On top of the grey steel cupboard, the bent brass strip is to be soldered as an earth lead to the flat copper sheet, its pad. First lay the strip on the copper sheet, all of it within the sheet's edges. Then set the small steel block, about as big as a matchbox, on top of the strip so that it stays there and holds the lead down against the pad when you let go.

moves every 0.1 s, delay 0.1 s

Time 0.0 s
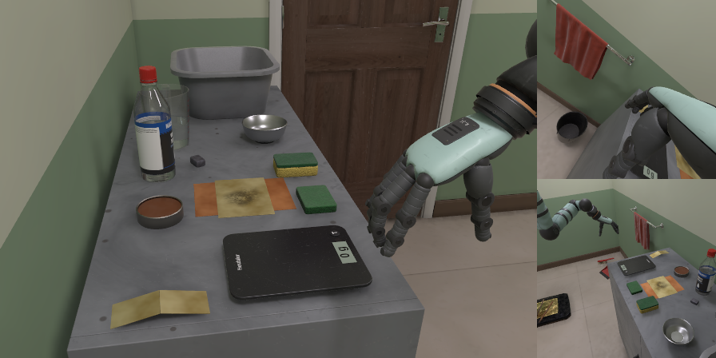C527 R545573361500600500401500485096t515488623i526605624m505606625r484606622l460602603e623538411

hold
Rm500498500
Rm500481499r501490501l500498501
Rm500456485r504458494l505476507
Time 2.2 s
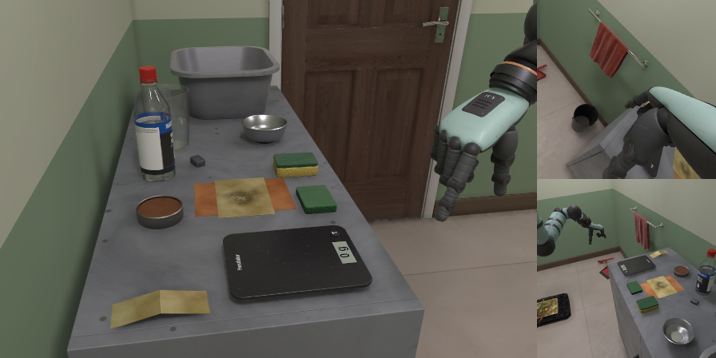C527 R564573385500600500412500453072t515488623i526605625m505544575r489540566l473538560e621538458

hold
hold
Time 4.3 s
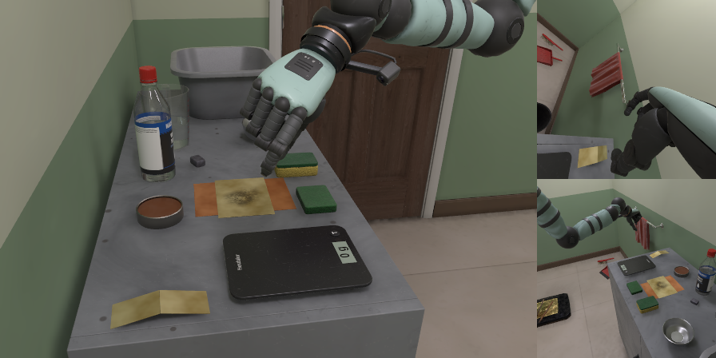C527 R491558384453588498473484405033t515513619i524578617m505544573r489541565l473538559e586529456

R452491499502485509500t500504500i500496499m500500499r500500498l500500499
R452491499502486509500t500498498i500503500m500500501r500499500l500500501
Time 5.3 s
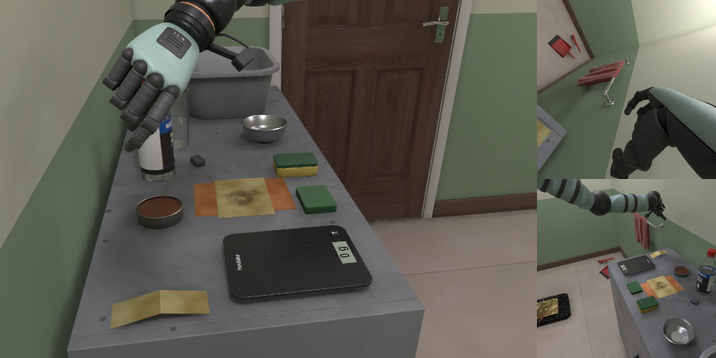C527 R457552384438577485510488401039t515510617i524584617m505544574r489540566l473538560e553502454

hold
R500503500
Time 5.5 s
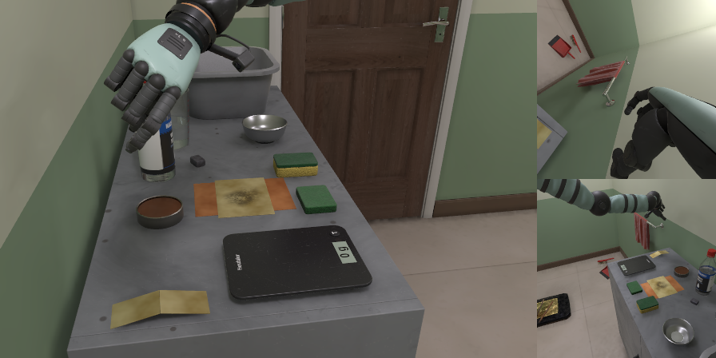C527 R457552384438577485510488401039t515510617i524584617m505544574r489540566l473538560e553502454

R500507500e500506500
R500511500e500513500
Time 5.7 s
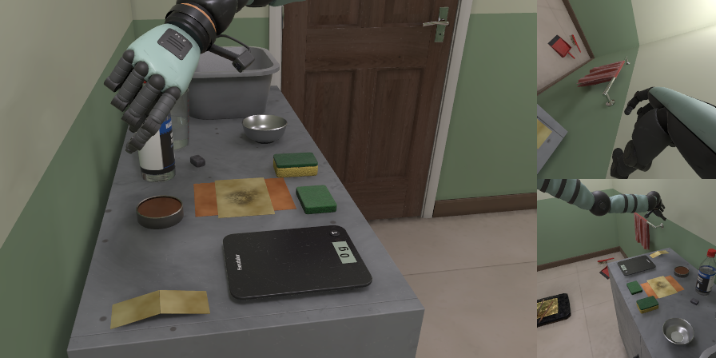C527 R457553384438577485510488401039t515510617i524584617m505544574r489540566l473538560e553503454

R500516500e500518500
R500520500e500520500
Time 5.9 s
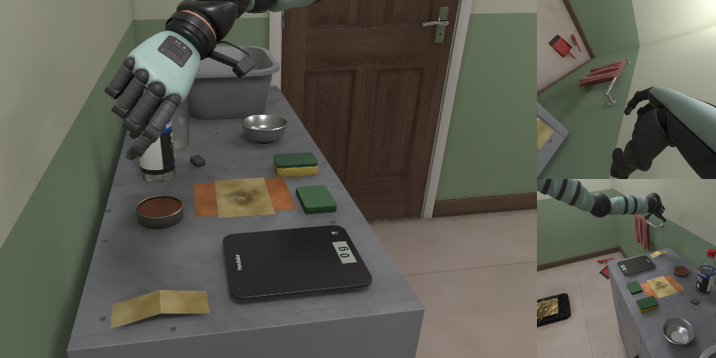C527 R457556384438577485510488401039t515510617i524584617m505544574r489540566l473538560e553507454

R500524500e500520500
R500526500e499519500
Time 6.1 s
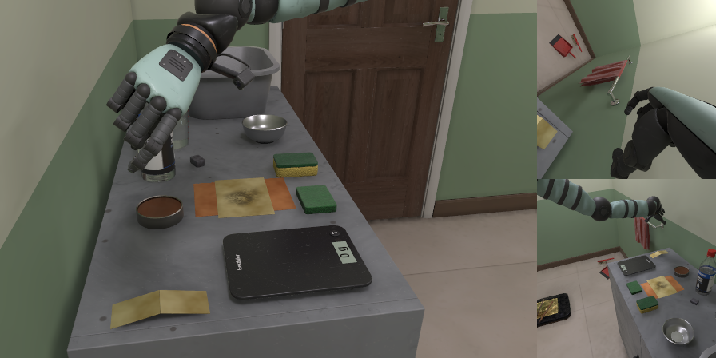C527 R457562384438577485509488401039t515510617i524584617m505544574r489540566l473538560e553511454

R500522500e500520500
R500519500e500520500
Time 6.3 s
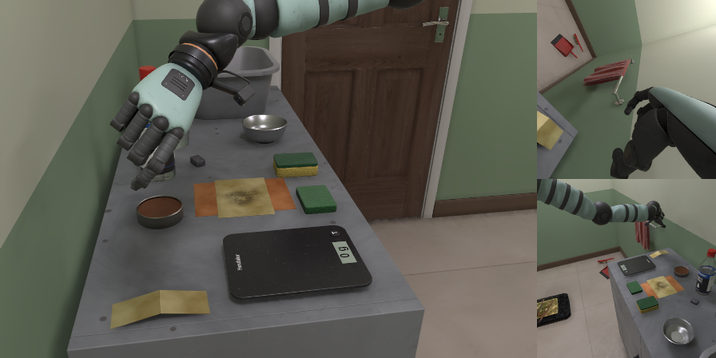C527 R457566384438577485510488401039t515510617i524584617m505544574r489540566l473538560e553516454

R500520500e500519500
R500519500e500519500
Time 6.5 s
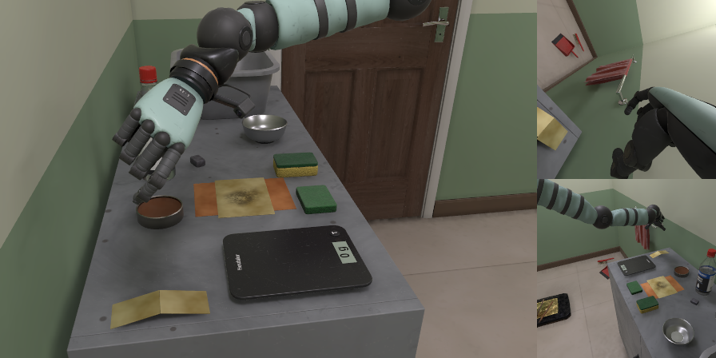C527 R457571384438577485510488401039t515510617i524584617m505544574r489540566l473538560e552520454

R500518500e500519500
R500518500e500519500
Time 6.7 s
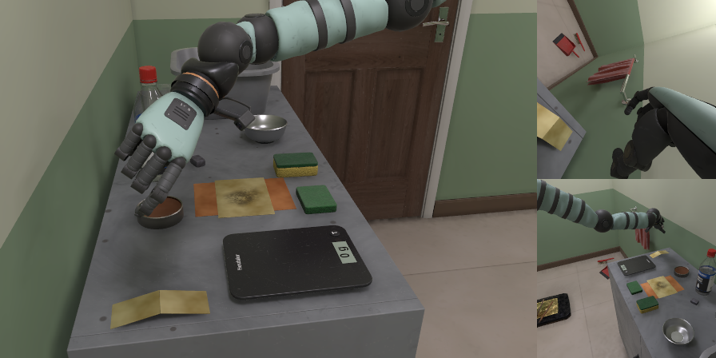C527 R457576384438577485510488401039t515510617i524584617m505544574r489540566l473538560e553524454

R500519500e500519500
R500519500e500519500
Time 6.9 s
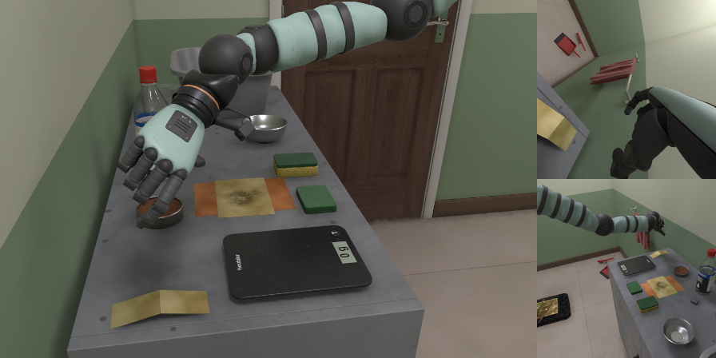C527 R457579384438577485510488401039t515510617i524584617m505544574r489540566l473538560e553528454

R500519500e500519500
R500518500e500519500
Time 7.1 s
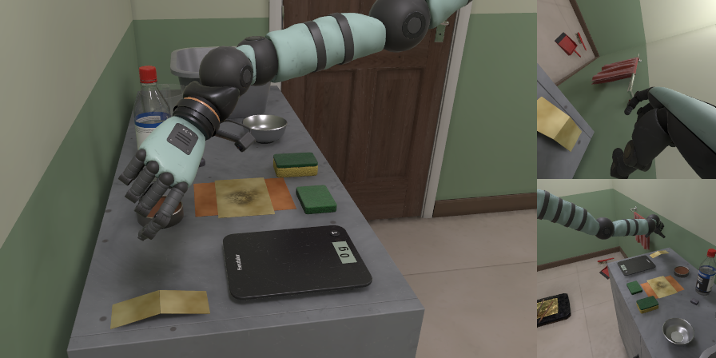C527 R457583384438577485510488401039t515510617i524584617m505544574r489540566l473538560e553532454

R500519500e500519500
R500519500e500519500
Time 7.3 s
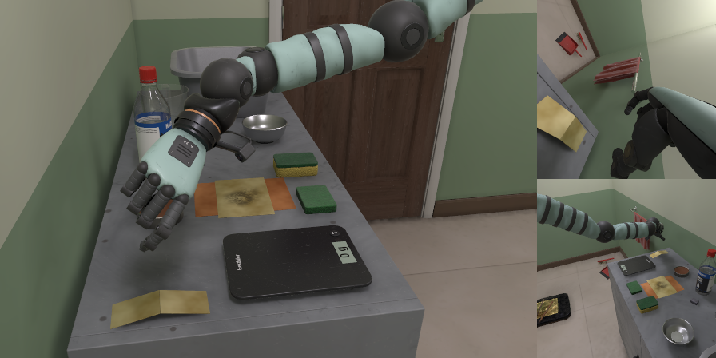C527 R457589384438577485510488401039t515510617i524584617m505544574r489540566l473538560e553537454

R500518500e500519500
R500517500e500519500
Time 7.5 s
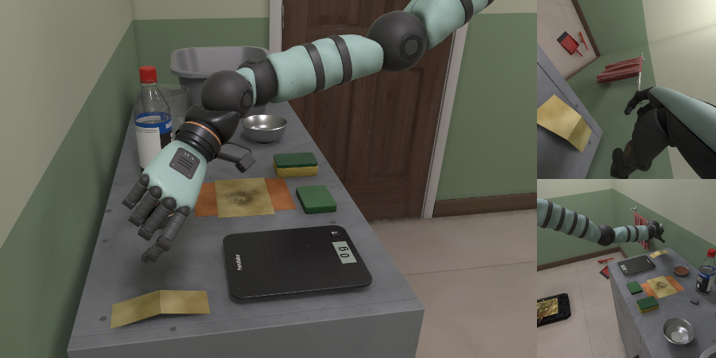C527 R457592384438577485510488401039t515510617i524584617m505544574r489540566l473538560e553541454

R500519500e500519500
R500519500e500519500
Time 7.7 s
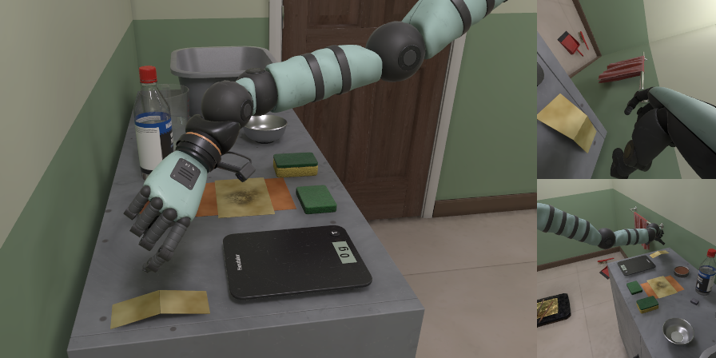C527 R457597384438577485510488401039t515510617i524584617m505544574r489540566l473538560e553545454

R500519500e500519500
R500519500e500519500
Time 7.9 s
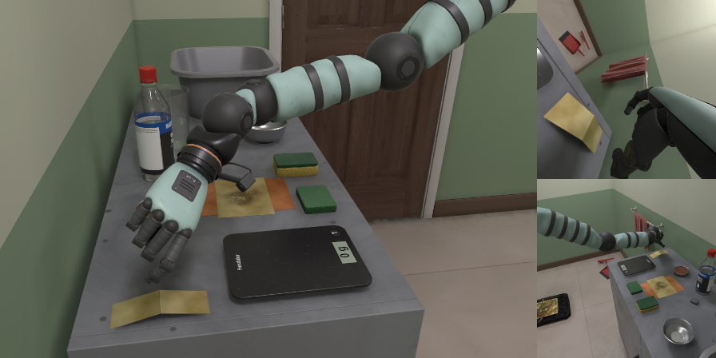C527 R457601384438577485510488401039t515510617i524584617m505544574r489540566l473538560e553549454

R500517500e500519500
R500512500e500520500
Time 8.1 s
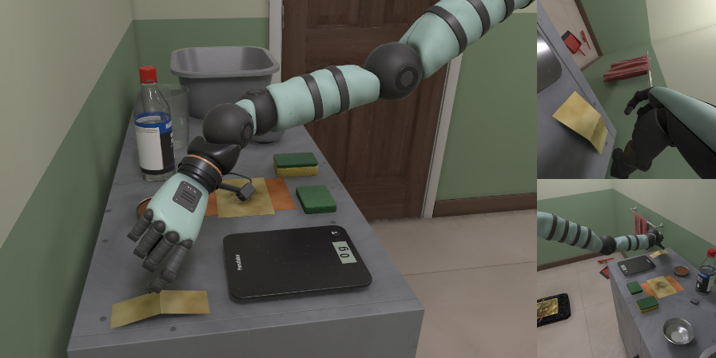C527 R457604384438577485510488401039t515510617i524584617m505544574r489540566l473538560e553553454

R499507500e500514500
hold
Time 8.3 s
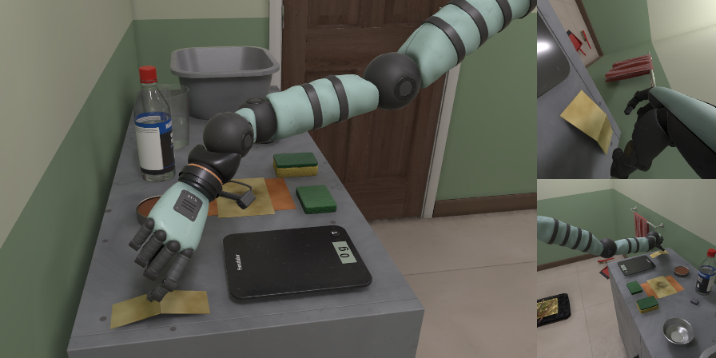C527 R457607384438577485510488401039t515510617i524584617m505544574r489540566l473538560e553557454

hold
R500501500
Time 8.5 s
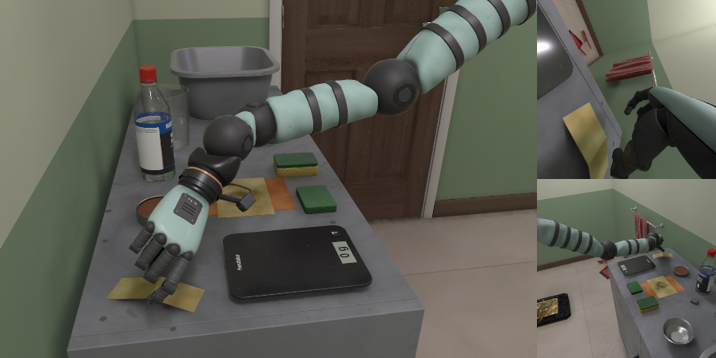C527 R457606384438577485510488401039t515510617i524584617m505544574r489540566l473538560e553557454

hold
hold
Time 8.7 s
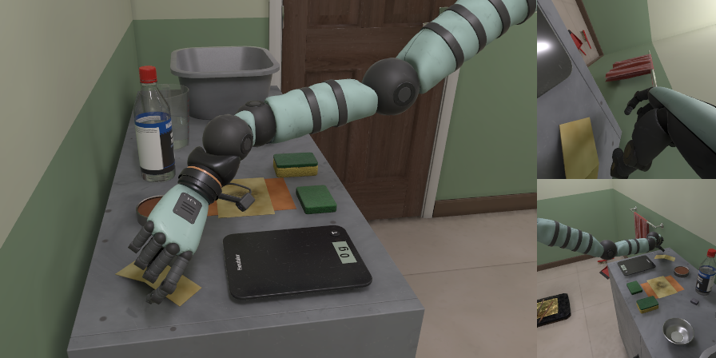C527 R457607384438577485510488401039t515510617i524584617m505544574r489540566l473538560e553557454

R500501502500503500500
R500501505500507500500
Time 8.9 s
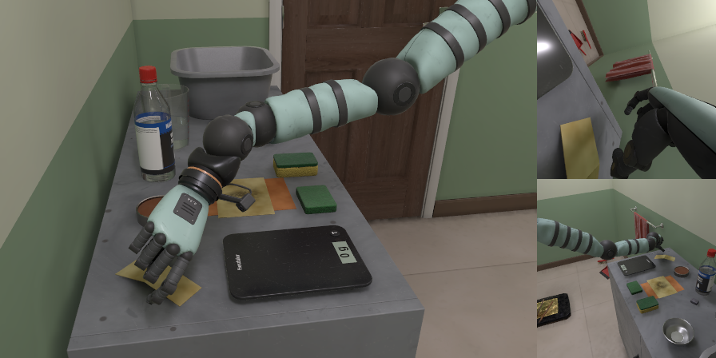C527 R457607384437577485509488401039t515510617i524584617m505544574r489540566l473538560e553558454

R500501506500510500500
R499500507500513501500
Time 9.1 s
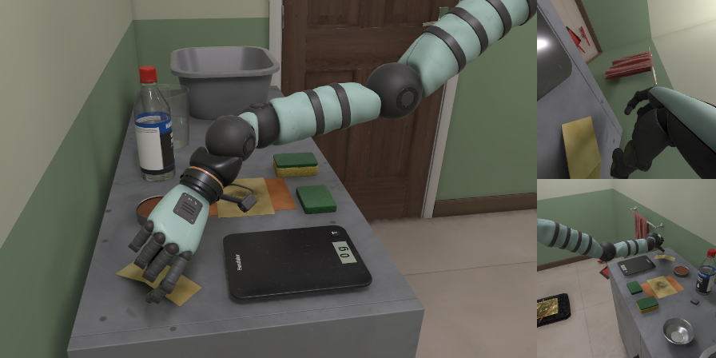C527 R457607385437577489503488401039t515510617i524584617m505544574r489540566l473538560e557562454

R498500508500515501500
R499501510501517500500
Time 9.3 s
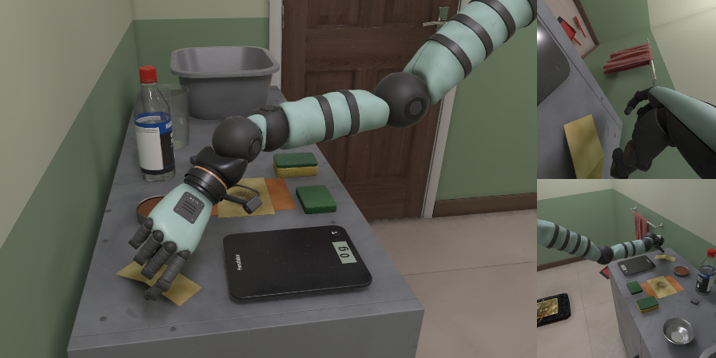C527 R456607387436576496492488401039t515510617i524584617m505544574r489540566l473538560e561566453

R498500511500518500500
R498501510500518500500
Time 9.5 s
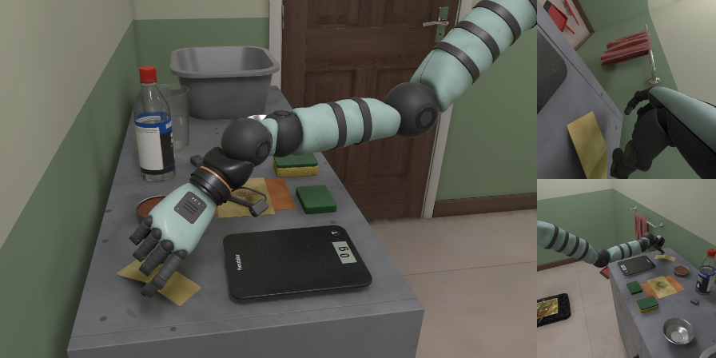C527 R456607391436577507476488404039t515510617i524584617m505544574r489540566l473538560e565569452

R498501510501518500500
R497500509501517501500
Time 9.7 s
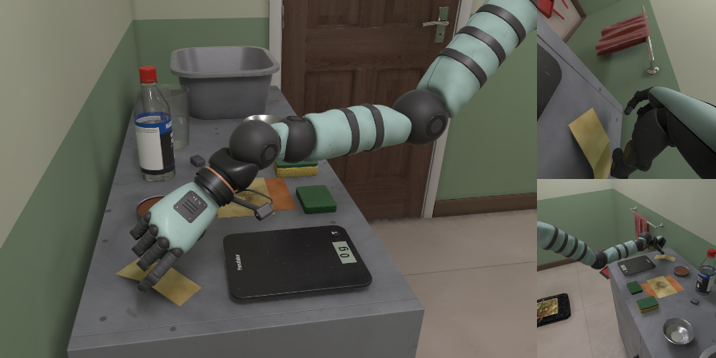C527 R455607393438577515463489408039t515510617i524584617m505544574r489540566l473538560e568571449

R498501509500516501500
R498502509500515501500
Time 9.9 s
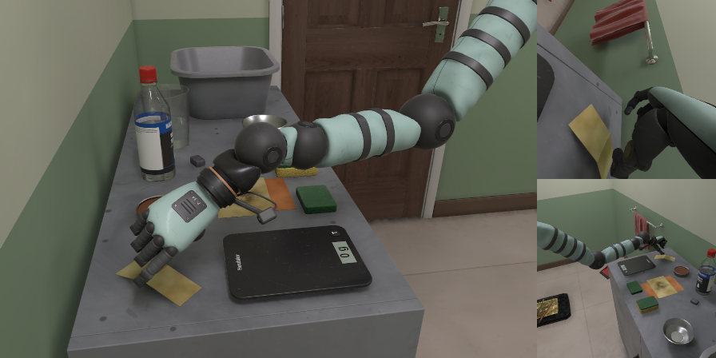C527 R455607395439577521455488412039t515510617i524584617m505544574r489540566l473538560e570572447

R498502508501513500500
R498504506501511500500
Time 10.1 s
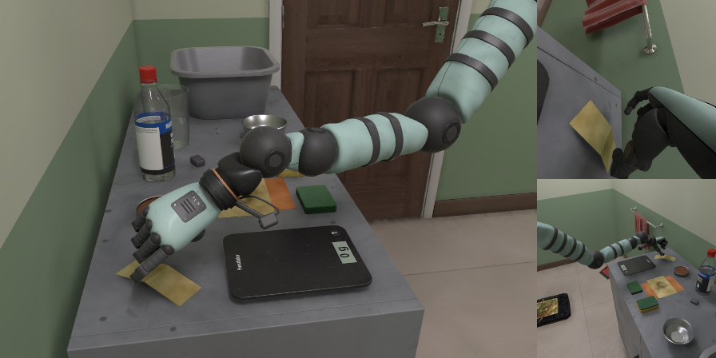C527 R455608397442577527445488417039t515510617i524584617m505544574r489540566l473538560e571571445

R498508506501509500500
R499512507501506500500
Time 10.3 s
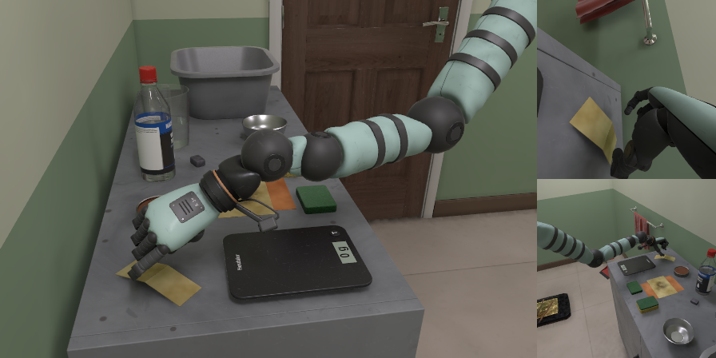C527 R455609399444577532439488422039t515510617i524584617m505544574r489540566l473538560e571570443

R499515506
R500516503
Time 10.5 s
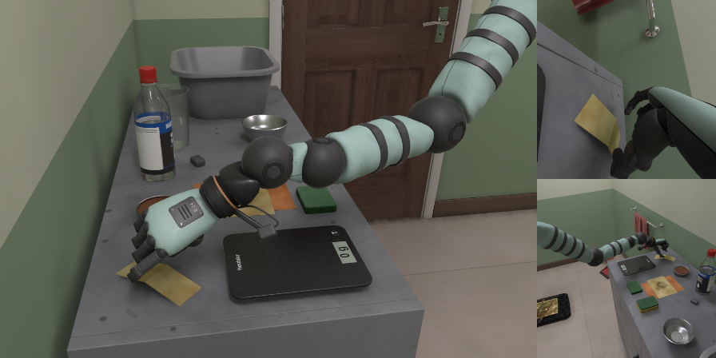C527 R455612400446577534436489424039t515510617i524584617m505544574r489540566l473538560e571570443

R500515500
R500511500
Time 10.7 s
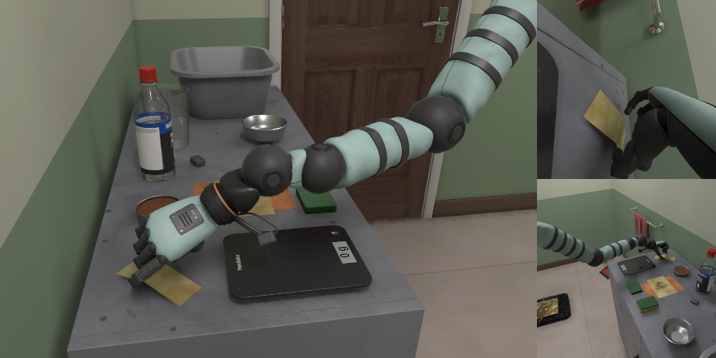C527 R455616401446577535436489424039t515510617i524584617m505544574r489540566l473538560e571570443

R500505500
hold
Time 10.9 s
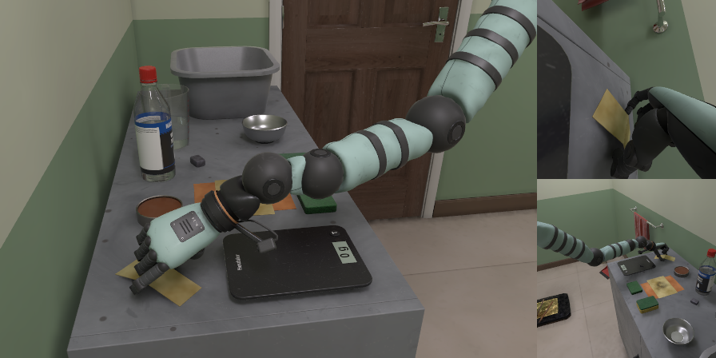C527 R454617401445576535436489424039t515510616i524584617m505544574r489540566l473538560e571570443

hold
hold
R498505502t502503495i500496495
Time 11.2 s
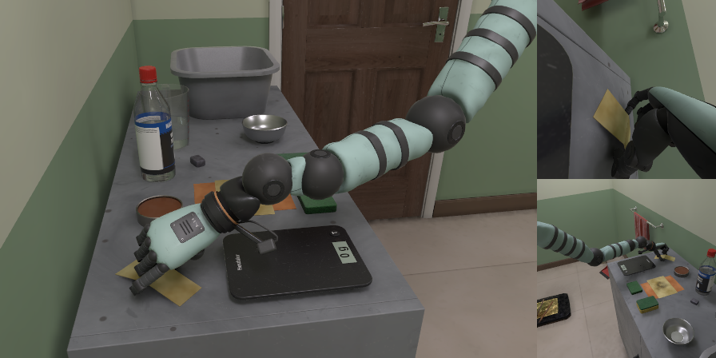C527 R455617401446576535436489424039t514510616i524584617m505544574r489540566l473538560e571570443

R496508503t502507492i500493492
R497508502t502509494i499491494
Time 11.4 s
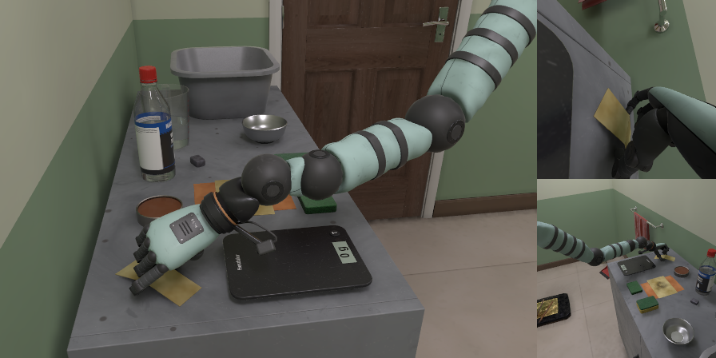C527 R453618402446576535436489424031t514515610i524578611m505544574r489540566l473538560e570569443

R499505501t502510497i499490497
Rt501511499i499489499
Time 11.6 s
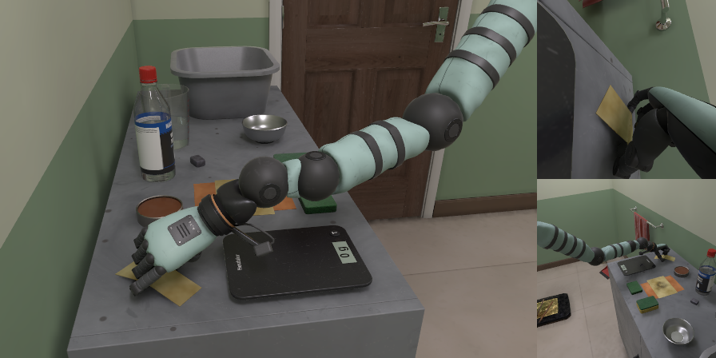C527 R453619401445576535436489424025t515518609i523574610m505544574r489540566l473538560e569569443

Rt501503500i499489500
R501502500i500499500
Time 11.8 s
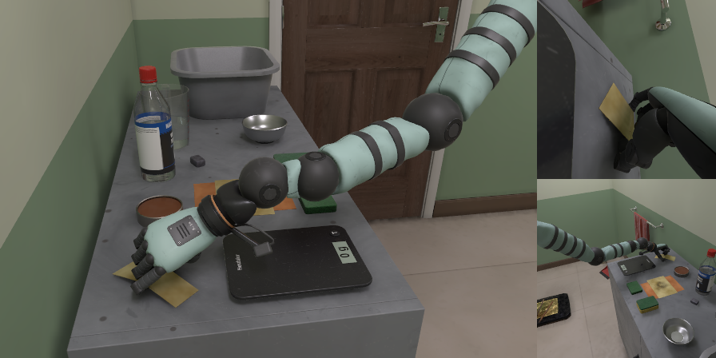C527 R453619401445576534436489424017t515524608i523567609m505544574r489540566l473538560e569569443

Rt501501499i500499499m500500498r500500498l500500498
R501502501500500500500t501506498i500497497m500500497r500500497
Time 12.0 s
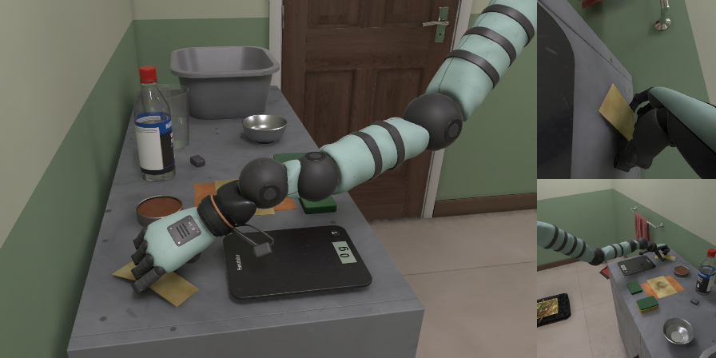C527 R453619401445576534436489424016t515524608i523567609m505544573r489540565l473538558e569569443

Rt501507498i500494497m500500497r500500497l500500497
R501500500t501508498i499492497m500500497r500500497
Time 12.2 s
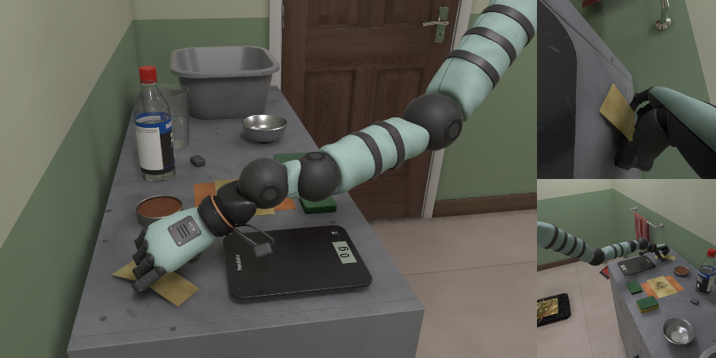C527 R453619402445576535436489424010t516528606i522562607m505544571r489540563l473538557e569569443

R500498499t501508499i499494499m500500497r500500497l500500498
Rt500503500i500498501m500500497r500500497l500500498
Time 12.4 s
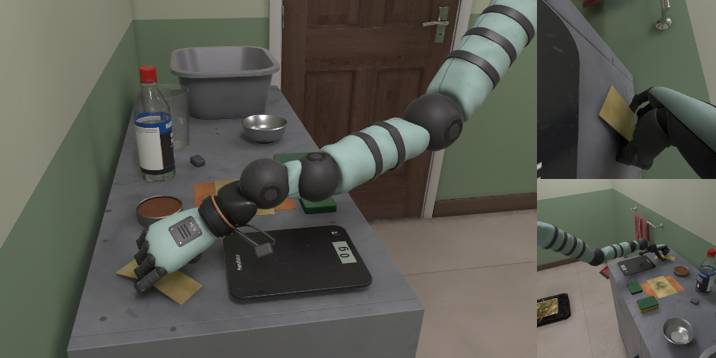C527 R453619402445576534436489424004t516532606i522559606m505544569r489540561l473538556e569569443

Rt500500501i500501502m500500497r500500497l500500498
Rt500500501i500500502m500500497r500501497l500500498
